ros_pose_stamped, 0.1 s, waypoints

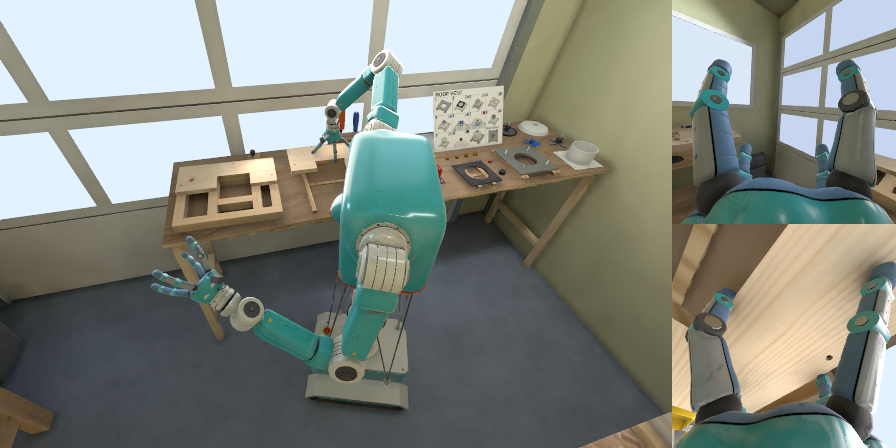R 225 -616 76, 1 0 -100, 33 -95 0, 123, tips 0 -68 124, 94 0 111, 0 68 124, -97 0 108. L 515 278 296, 83 -24 51, -55 -52 65, 126, tips 0 73 123, 73 0 123, 0 -73 123, -73 0 123. Base. Camera 99 714 910, 5 -71 -70, -99 -10 3
right_pose: {position: {x: 0.2255, y: -0.6155, z: 0.0757}, orientation: {x: 0.986, y: 0.165, z: 0.004, w: 0.001}}
right_gripper: {position: 0.1226}
right_thumb: {thumb_x: 0.0000, thumb_y: -0.0677, thumb_z: 0.1236}
right_index: {index_x: 0.0940, index_y: 0.0000, index_z: 0.1106}
right_middle: {middle_x: 0.0000, middle_y: 0.0683, middle_z: 0.1235}
right_ring: {ring_x: -0.0969, ring_y: 0.0000, ring_z: 0.1077}
left_pose: {position: {x: 0.5150, y: 0.2780, z: 0.2956}, orientation: {x: 0.473, y: 0.140, z: 0.734, w: 0.467}}
left_gripper: {position: 0.1261}
left_thumb: {thumb_x: 0.0000, thumb_y: 0.0727, thumb_z: 0.1231}
left_index: {index_x: 0.0728, index_y: 0.0000, index_z: 0.1231}
left_middle: {middle_x: 0.0000, middle_y: -0.0728, middle_z: 0.1231}
left_ring: {ring_x: -0.0728, ring_y: 0.0000, ring_z: 0.1231}
base: {forward: 0.0000, left: 0.0000, turn_left: 0.000}

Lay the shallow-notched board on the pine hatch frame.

right_pose: {position: {x: 0.2261, y: -0.6146, z: 0.1029}, orientation: {x: 0.986, y: 0.165, z: 0.003, w: -0.001}}
right_gripper: {position: 0.1076}
right_thumb: {thumb_x: 0.0000, thumb_y: -0.0297, thumb_z: 0.1246}
right_index: {index_x: 0.0875, index_y: 0.0000, index_z: 0.1162}
right_middle: {middle_x: 0.0000, middle_y: 0.0111, middle_z: 0.1191}
right_ring: {ring_x: -0.0916, ring_y: 0.0000, ring_z: 0.1123}
left_pose: {position: {x: 0.5153, y: 0.2784, z: 0.2957}, orientation: {x: 0.477, y: 0.137, z: 0.730, w: 0.470}}
base: {forward: 0.0001, left: 0.0000, turn_left: 0.001}
